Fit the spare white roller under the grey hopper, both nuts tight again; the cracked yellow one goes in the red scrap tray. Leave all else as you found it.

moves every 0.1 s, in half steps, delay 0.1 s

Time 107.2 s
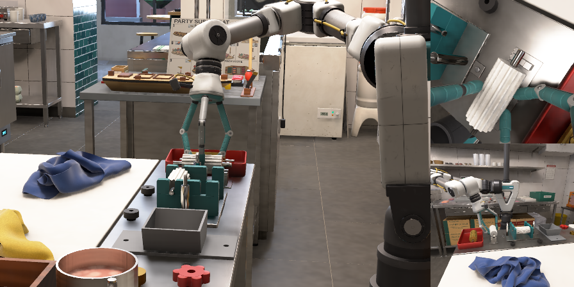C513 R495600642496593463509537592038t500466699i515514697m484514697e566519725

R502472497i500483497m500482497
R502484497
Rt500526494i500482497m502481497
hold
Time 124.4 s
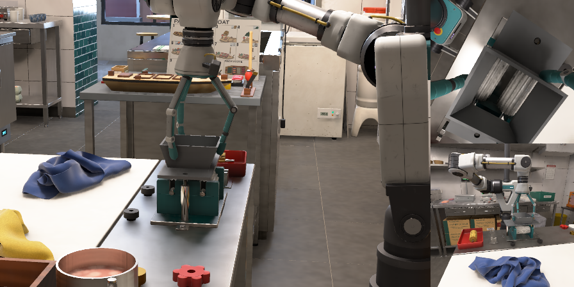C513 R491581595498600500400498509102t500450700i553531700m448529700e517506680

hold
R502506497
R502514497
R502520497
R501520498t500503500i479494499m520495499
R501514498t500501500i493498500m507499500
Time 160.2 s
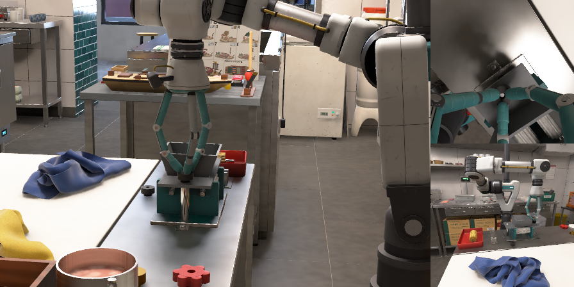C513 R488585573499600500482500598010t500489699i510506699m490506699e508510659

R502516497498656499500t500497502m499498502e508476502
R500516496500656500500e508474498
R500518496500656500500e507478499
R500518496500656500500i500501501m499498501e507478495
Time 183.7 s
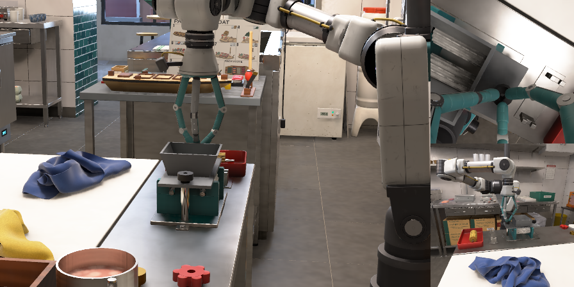C513 R492584617499600500523500597010t500489698i510505698m491506698e528511698

R501514498500656500500e508482502
R501514498499656497500e507482499
R501514498499656497500e508478498
R501514498501656498500
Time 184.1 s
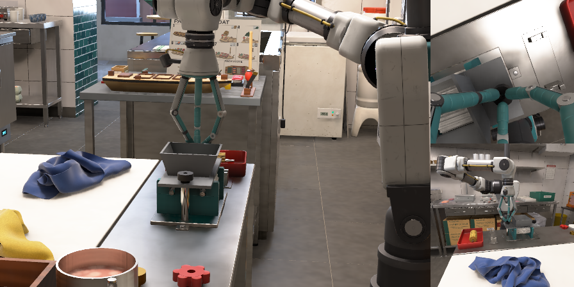C513 R492584617499600500590501543010t500489699i511505698m491506698e529507697

R503514499500656500500
R503514499500656500500
R503514499500656500500e512474500
R501514498501656498500e508470493
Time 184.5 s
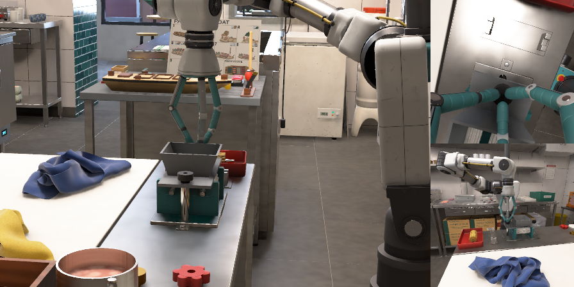C513 R492584617499600500590501456010t500489699i511505698m491506698e531502696

R501514498501656498500e509468491
R501514498500658500500e509470489
R503514499498648499500e510472490
R503514499498606499500e509482496
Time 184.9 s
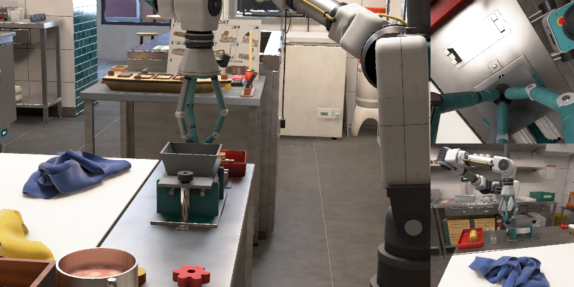C513 R492584617499600500522500402010t500489699i511505698m491506698e533496694

R503512499498558499500e504494497
R501502498500522500500e502500501
R501490498500498500500
R501488498500452500500
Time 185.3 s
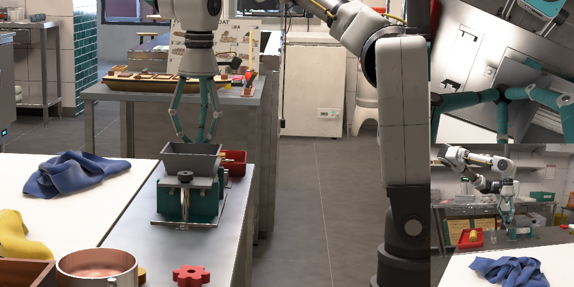C513 R492584617500600500476500403010t500489699i510505698m491506698e534493693

R504490497500404500500
R504494497500366500500
R502498497500350500500e491536516
R502498497500346500500
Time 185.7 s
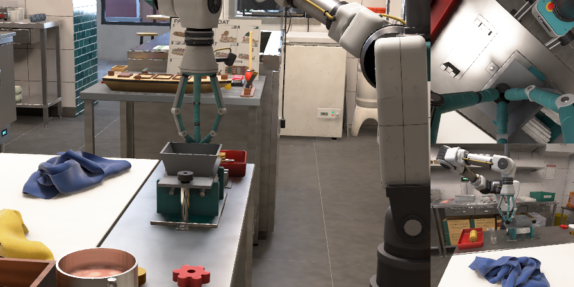C513 R492583617500600500518500402009t500488699i509505699m491505699e533496695

R501498498502346501500
R501498498502346501500
R501498498502346501500
R502498497500344500500e492534510
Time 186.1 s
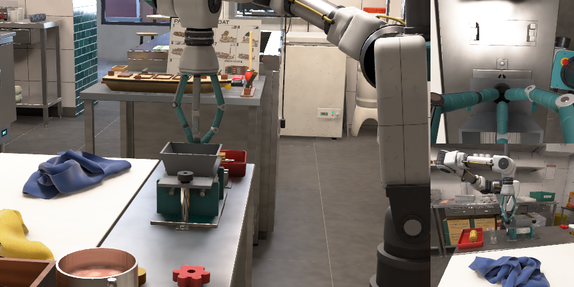C513 R492583617500600500588500452009t500488699i509505699m491505699e531502696

R502498497500344500500
R502498497500344500500
R501500498500346500500e494532510
R501498498500346500500
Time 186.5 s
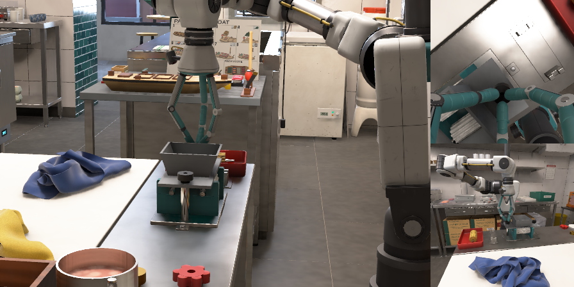C513 R492583617500600500592500539009t500488699i509505699m491505699e530507697

R501498498502346501500
R502498497502344501500e496526507
R502500497500344500500
R502498497500344500500
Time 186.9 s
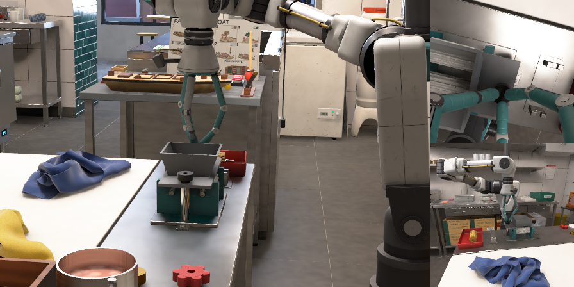C513 R492583617500600500527500596009t500488699i509505699m491505699e528512698

R502500497500346500500
R501498498500346500500e497526505
R501500498500346500500
R501498498500346500500
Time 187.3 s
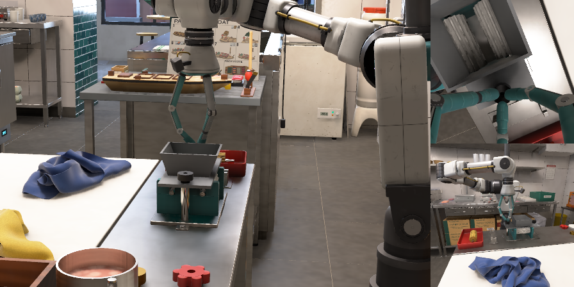C513 R492583617500600500442500581009t500488699i509505699m491505699e527516698

R502500497500344500500e496524503
R500498496500344500500
R502498497502344501500
R502498497502346501500e498518503
